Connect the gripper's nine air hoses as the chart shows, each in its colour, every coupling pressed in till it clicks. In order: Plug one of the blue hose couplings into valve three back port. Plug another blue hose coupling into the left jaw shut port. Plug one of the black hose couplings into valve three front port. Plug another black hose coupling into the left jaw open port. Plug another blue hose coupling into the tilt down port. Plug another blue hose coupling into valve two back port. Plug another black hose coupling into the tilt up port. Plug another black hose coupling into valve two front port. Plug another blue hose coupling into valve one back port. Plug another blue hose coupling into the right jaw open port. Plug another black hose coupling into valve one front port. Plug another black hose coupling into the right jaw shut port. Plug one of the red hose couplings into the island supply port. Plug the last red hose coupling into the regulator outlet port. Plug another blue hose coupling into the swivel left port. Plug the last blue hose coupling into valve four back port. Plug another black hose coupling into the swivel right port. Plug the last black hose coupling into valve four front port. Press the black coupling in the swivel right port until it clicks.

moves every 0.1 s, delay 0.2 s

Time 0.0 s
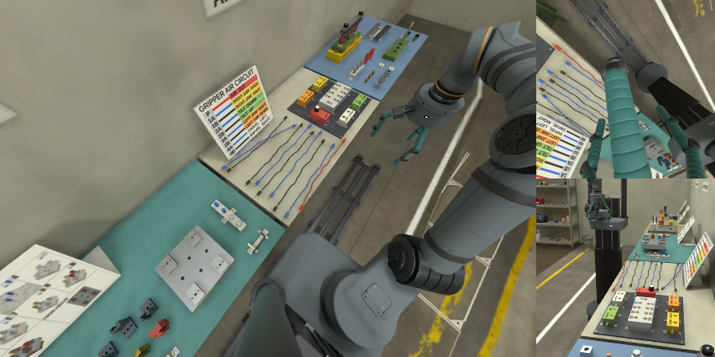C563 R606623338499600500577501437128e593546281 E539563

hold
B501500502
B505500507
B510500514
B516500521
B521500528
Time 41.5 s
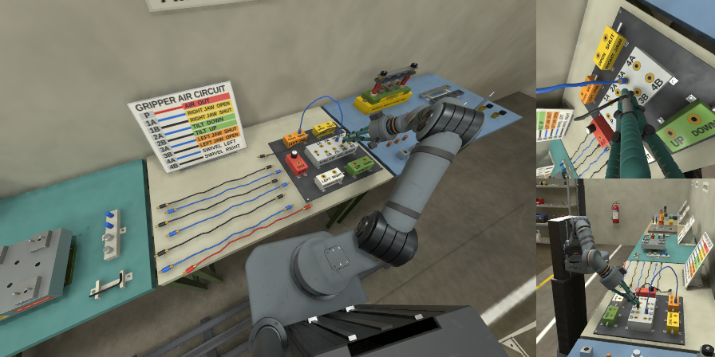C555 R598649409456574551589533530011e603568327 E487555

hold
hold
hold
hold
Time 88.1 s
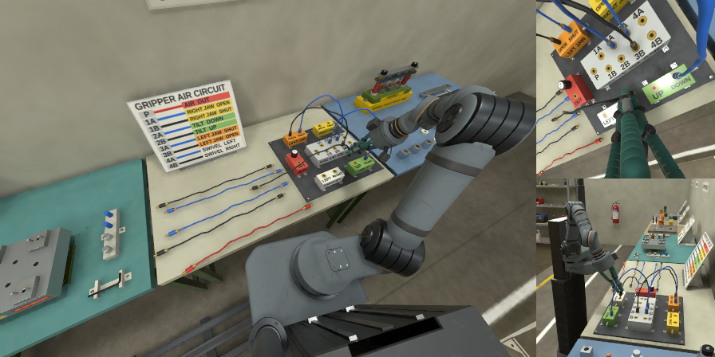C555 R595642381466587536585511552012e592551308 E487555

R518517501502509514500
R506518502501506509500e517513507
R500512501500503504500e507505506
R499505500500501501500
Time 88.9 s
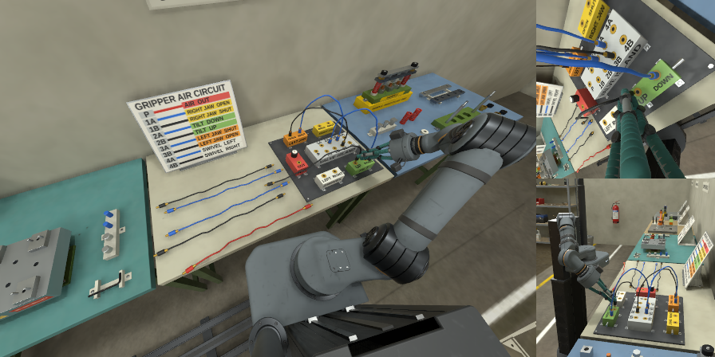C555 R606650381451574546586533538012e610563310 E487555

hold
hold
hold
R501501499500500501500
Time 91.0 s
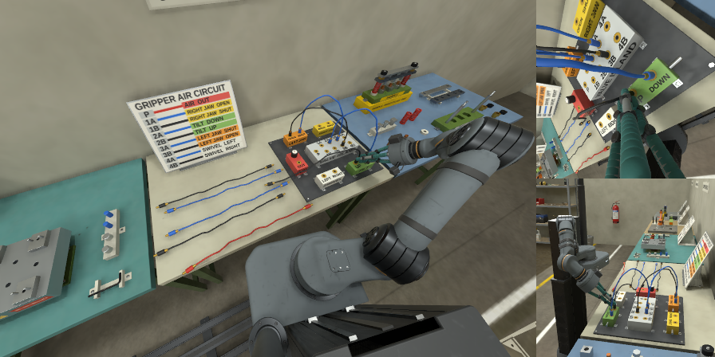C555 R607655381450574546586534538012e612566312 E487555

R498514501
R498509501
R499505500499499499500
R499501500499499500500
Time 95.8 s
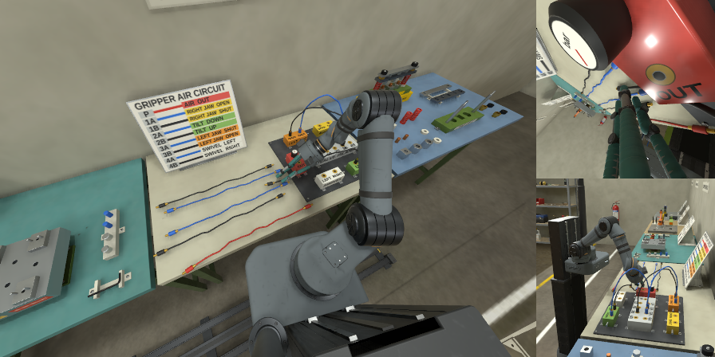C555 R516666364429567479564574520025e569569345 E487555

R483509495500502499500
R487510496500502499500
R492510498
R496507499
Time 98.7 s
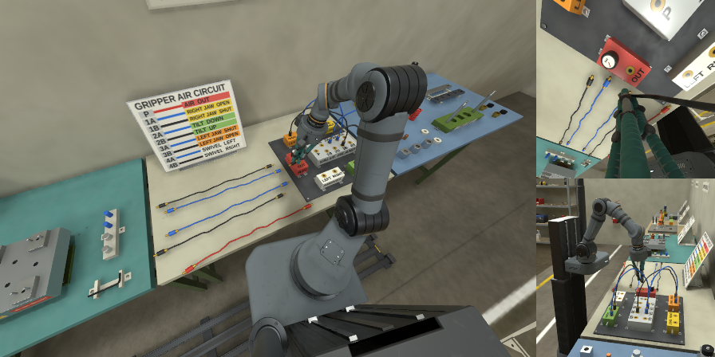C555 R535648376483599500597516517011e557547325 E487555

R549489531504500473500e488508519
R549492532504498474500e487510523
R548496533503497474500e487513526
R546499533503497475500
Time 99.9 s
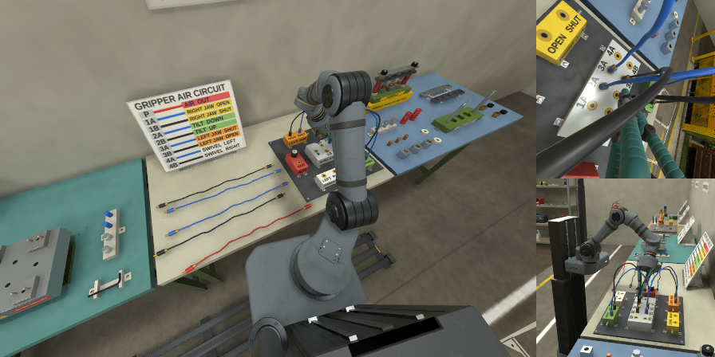C555 R583648405562577513575436516011e548559347 E487555

hold
hold
hold
hold
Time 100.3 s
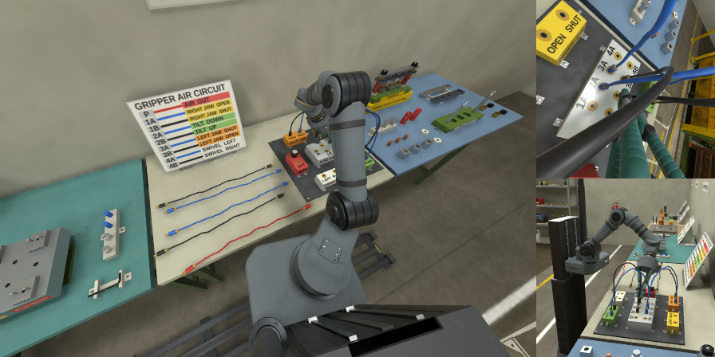C555 R583648405562577513575436516011e548559347 E487555

R501501500500500502500
R502502500500500503500
R503502500499500504500
R502502500499500504500
R501504500
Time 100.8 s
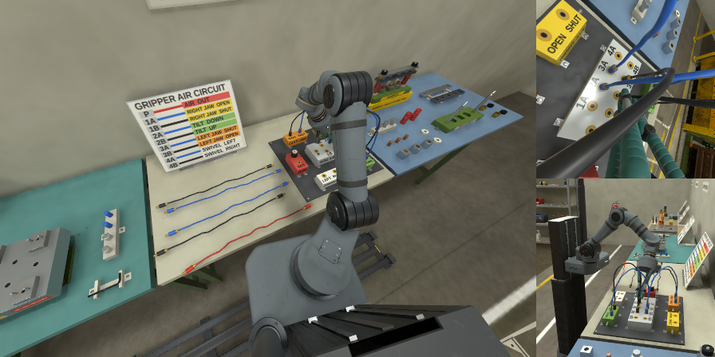C555 R583649405561578513577438516011e549559347 E487555

R500505499500499501500
R499507499
R500507500
R500507500
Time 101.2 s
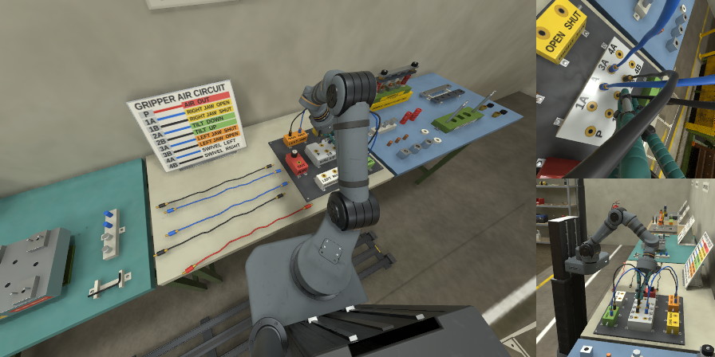C555 R584650405558581513579441517011e550559347 E487555

R500507500
R500506500
hold
hold
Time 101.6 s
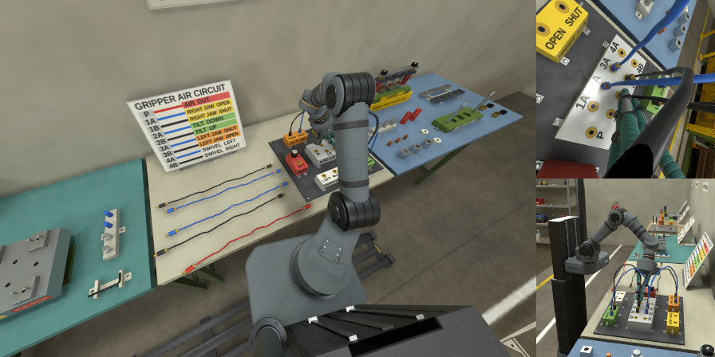C555 R584653405558580513579441517011e550560348 E487555

hold
R501505500500500502500
R501509500500501504500
R501512500
R501514501499500502500
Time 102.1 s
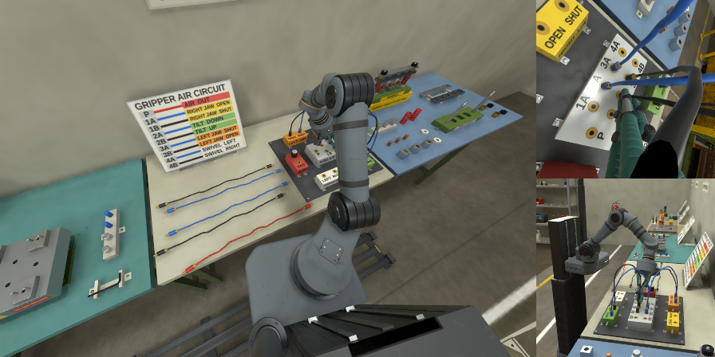C555 R584653405557581513579441517011e550560348 E487555

R501513501
hold
R500506500
R499502500499500501500
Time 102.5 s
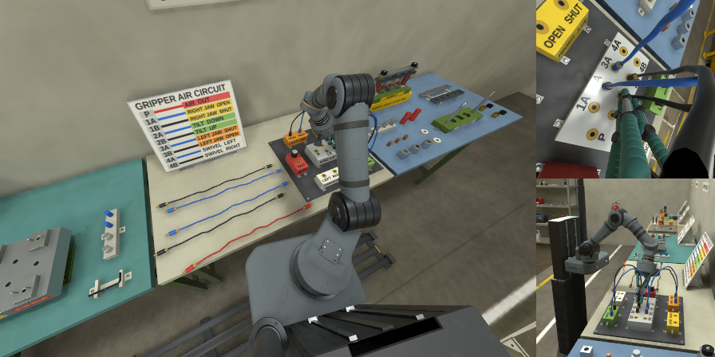C555 R584655406556582514580442516011e551561349 E487555

R499500499
R499498499
hold
hold
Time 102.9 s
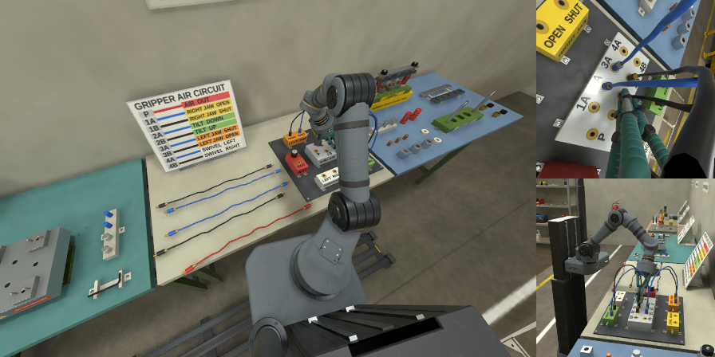C555 R584655405556582513580443517011e551560348 E487555

hold
hold
R499498500500500500514
hold
hold
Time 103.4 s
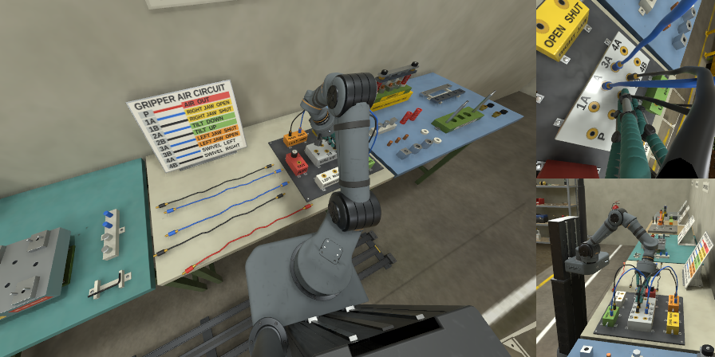C555 R584655405555582513580443517011e551560347 E487555

hold
R501501500
hold
R498497499499499499500
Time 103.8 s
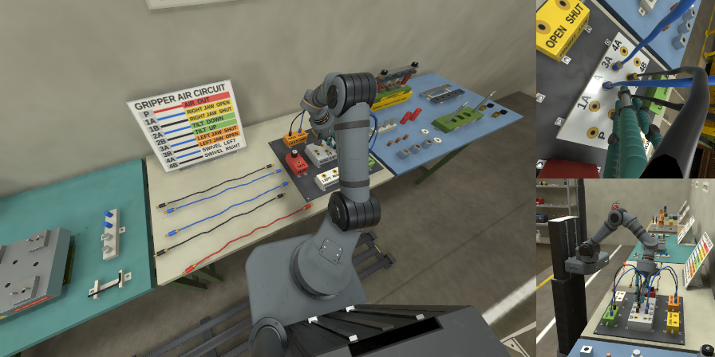C555 R584654405555582513580443517025e551560347 E487555

R493490498498497498500
R487483496497495497500
R480476494496492496500
R472478488494490495500
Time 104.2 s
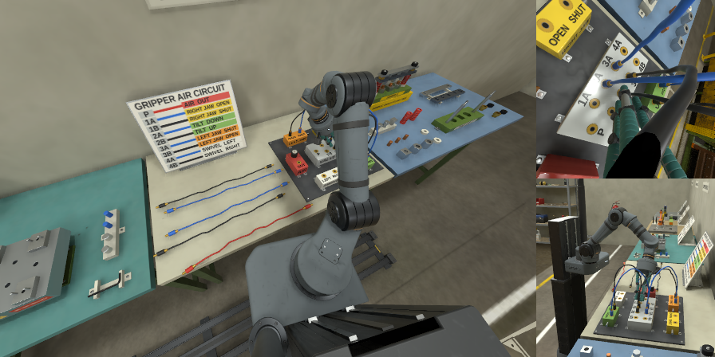C555 R582652404556581513579442520025e550559347 E487555

R466487482493489494500
R462497477492489494500
R460504473492489493500
R459508471492488493500
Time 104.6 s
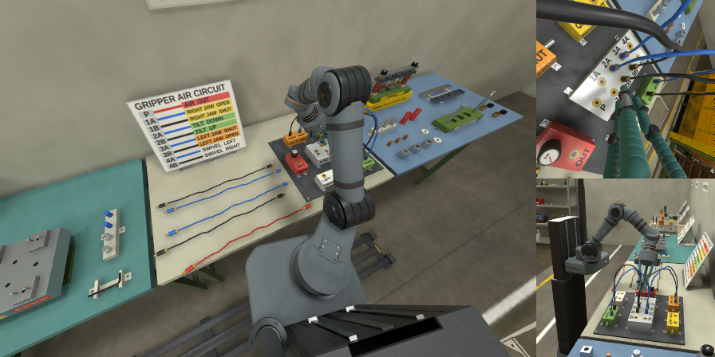C555 R569644398560578516570439537025e543554341 E487555

R459509470492487493500
R460509469492488494500
R460509470491487494500
R460510470491486494500e470505489
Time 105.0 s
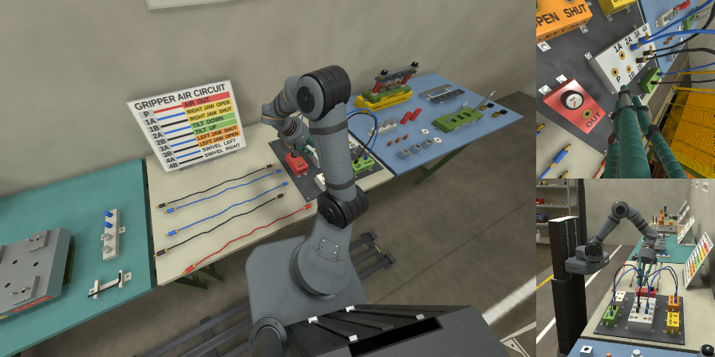C555 R552647386565574519554438556025e530553337 E487555

R460510470490486494500
R461510470490485494500
R460510469489485494500
R460510469489484494500
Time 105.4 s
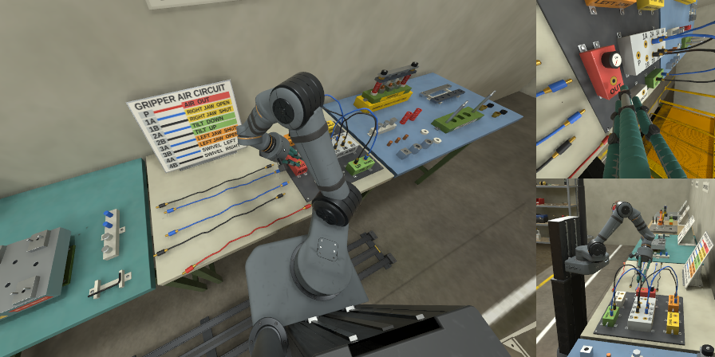C555 R534651373567570524534442574025e516554332 E487555

R460511469489484494500
R464515472490485494500
R470521478490485494500
R480524486491487495500
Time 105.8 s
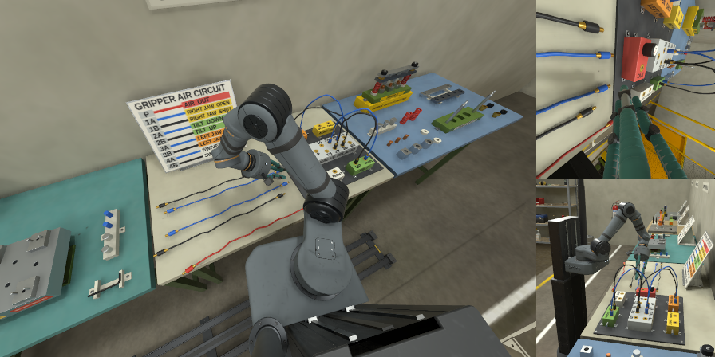C555 R517656360567568530509452587025e501557325 E487555

R490523493494491497500
R497516497496495499500
R500507499
hold
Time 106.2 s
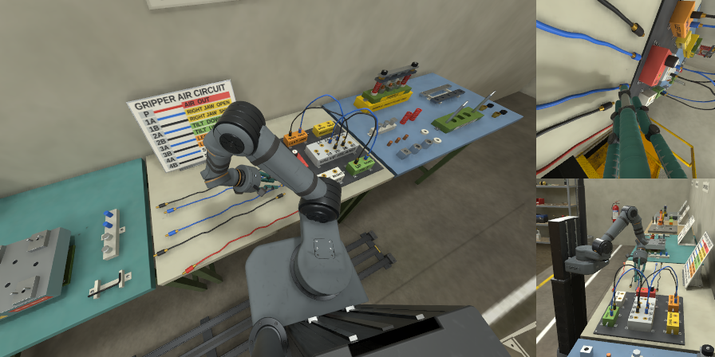C555 R510664355567566534491461592025e488564321 E487555

hold
hold
hold
R505503503500501500495
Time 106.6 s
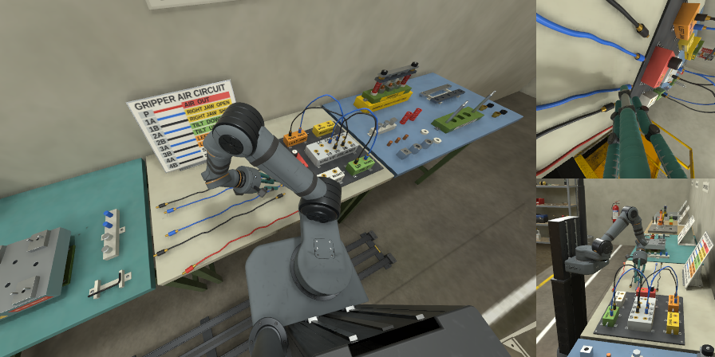C555 R510666354566567534490463592025e487564322 E487555

R511506505
R515508507500501501500
R515510507500501501500
R512511505
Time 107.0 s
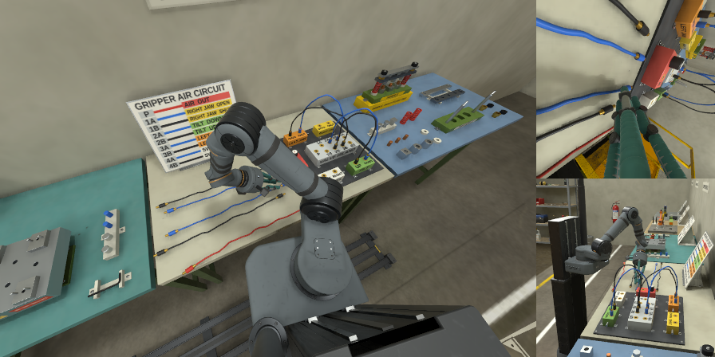C555 R513668356566567533491463592020e488565323 E487555

R508510504
R504507502
R501505501
hold
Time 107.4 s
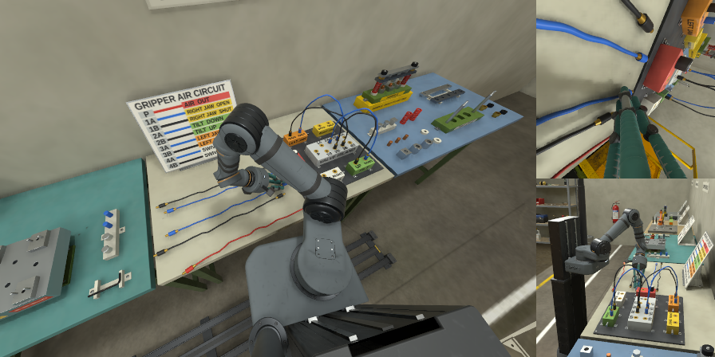C555 R518672358567567533492463592020e489568326 E487555

hold
R500501500500500500490
R500501500500500500490
R500501500500500500490
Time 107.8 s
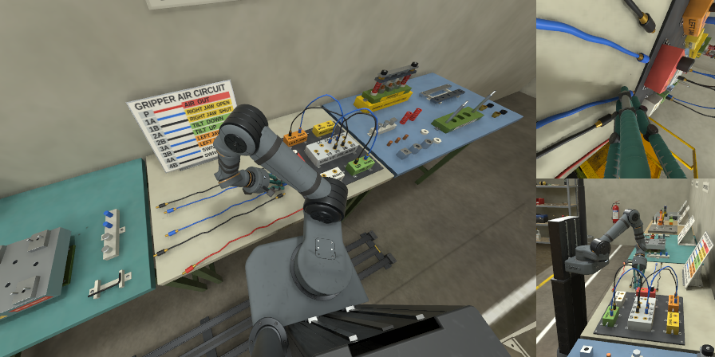C555 R518673358566567533492463592020e489568326 E487555

R500500500500501500486
hold
hold
hold
